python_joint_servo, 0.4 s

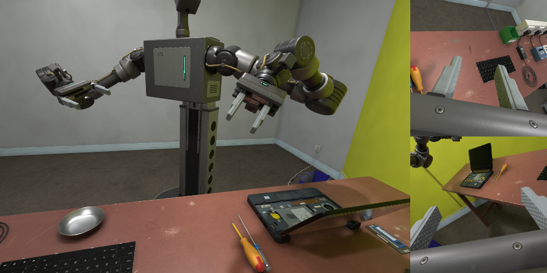R joints 44 37 -32 111 -60 24 -103, 466 -71 289, -9 98 -17, 95 3 -32, 110. L joints -18 70 44 139 -68 -26 -41, 460 478 300, 86 -4 -51, 18 -91 37, 46. Torso joints 659. Camera 835 606 389, -82 -48 -32, -52 85 5
right.servo_j([0.771, 0.645, -0.560, 1.945, -1.047, 0.413, -1.793])
right.gripper.move(0.110)
left.servo_j([-0.306, 1.218, 0.760, 2.423, -1.195, -0.458, -0.716])
left.gripper.move(0.046)
torso.move(0.659)

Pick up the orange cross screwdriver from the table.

right.servo_j([0.770, 0.645, -0.560, 1.944, -1.047, 0.414, -1.794])
left.servo_j([-0.362, 1.554, 0.387, 2.357, -1.049, -0.548, -0.400])
